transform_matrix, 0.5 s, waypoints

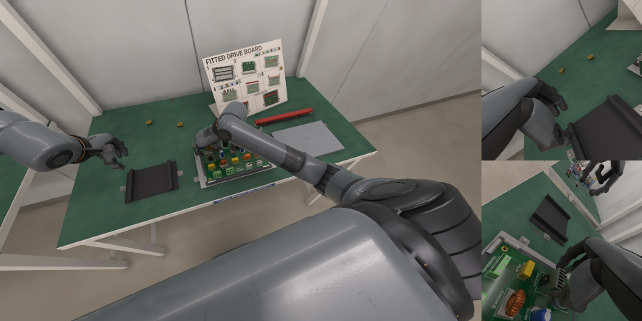R 532 -47 53, 18 -2 -98, 27 96 3, 22, tips 17 20 123, 26 73 125, 6 45 63, -14 43 57. L 527 229 150, 1 0 -100, -100 6 0, 35, tips 17 -21 124, 26 -72 125, 6 -72 125, -13 -40 66. Base. Head -21 56. Camera 116 -26 579, 52 -20 -83, -36 -93 0
right matrix: -0.947 0.266 0.179 0.532 0.267 0.964 -0.018 -0.047 -0.178 0.031 -0.984 0.053; gripper: 0.022; thumb: 0.017 0.020 0.123; index: 0.026 0.073 0.125; middle: 0.006 0.045 0.063; ring: -0.014 0.043 0.057
left matrix: -0.059 -0.998 0.005 0.527 -0.998 0.059 0.000 0.229 0.000 -0.005 -1.000 0.150; gripper: 0.035; thumb: 0.017 -0.021 0.124; index: 0.026 -0.072 0.125; middle: 0.006 -0.072 0.125; ring: -0.013 -0.040 0.066
base: 0.000 0.000 0.000
head: -0.371 0.981

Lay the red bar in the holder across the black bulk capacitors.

right matrix: -0.947 0.266 0.179 0.531 0.267 0.964 -0.018 -0.047 -0.178 0.030 -0.984 0.103; gripper: 0.023; thumb: 0.017 0.019 0.123; index: 0.026 0.075 0.125; middle: 0.006 0.043 0.075; ring: -0.013 0.041 0.066
left thumb: 0.017 -0.022 0.124; middle: 0.006 -0.071 0.125
head: -0.370 0.981
